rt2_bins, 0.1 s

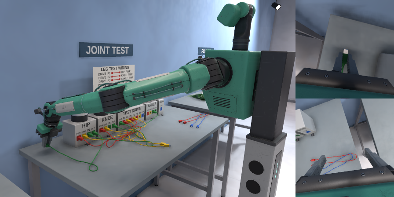R 555 -498 294, 38 0 -93, 0 -100 0, 110. L 675 689 43, 37 8 -93, 19 -98 -1, 14. Camera -418 1121 537, 67 -71 -22, -72 -70 4

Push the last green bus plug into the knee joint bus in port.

0 128 128 128 128 128 128 0 116 120 140 128 128 128 255
